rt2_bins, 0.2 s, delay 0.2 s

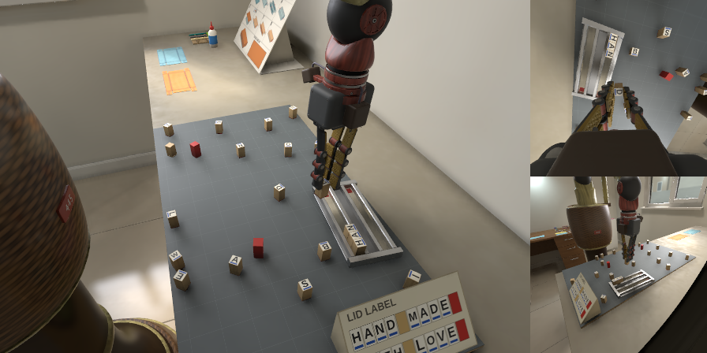R 634 17 131, -7 -2 -100, -93 -36 7, 17. Camera 443 -407 522, 14 75 -65, 98 -20 -2

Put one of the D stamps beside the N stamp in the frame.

0 136 120 119 129 129 111 229
